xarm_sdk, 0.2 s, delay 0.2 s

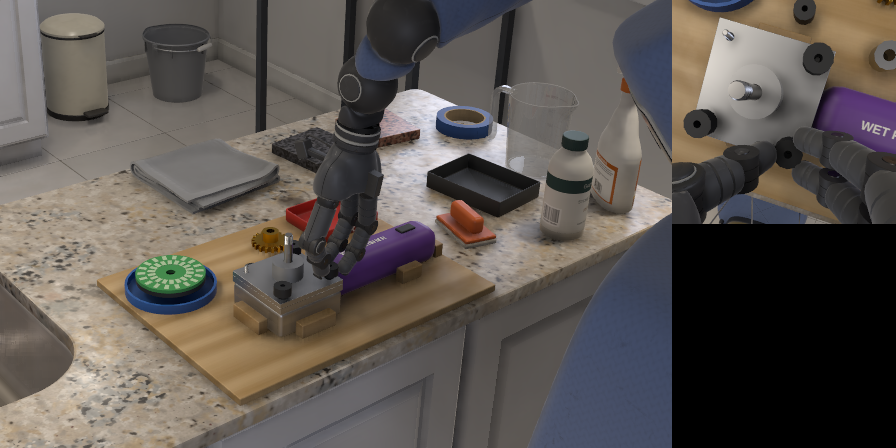R 619 -21 1015, 10 10 -99, 21 -97 -8, 12, tips 0 -18 177, 15 17 179, -15 18 179. Base. Camera -369 881 1784, 65 -60 -47, -66 -75 4
arm.set_servo_cartesian([618.9, -20.8, 1015.1, -175.6, -6.9, 11.8])
arm.set_gripper_position(69)
arm.move_thumb(0.0, -17.5, 176.5)
arm.move_index(15.2, 16.7, 178.5)
arm.move_middle(-15.2, 17.8, 178.9)
base.move(0.0, 0.0, 0.0)

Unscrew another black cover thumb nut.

arm.set_servo_cartesian([615.9, -23.7, 1014.3, -181.6, -7.9, 58.6])
arm.set_gripper_position(0)
arm.move_thumb(0.0, -12.0, 174.4)
arm.move_index(15.2, 12.6, 176.7)
arm.move_middle(-15.2, 15.2, 178.1)
base.move(-0.1, 0.0, 0.0)
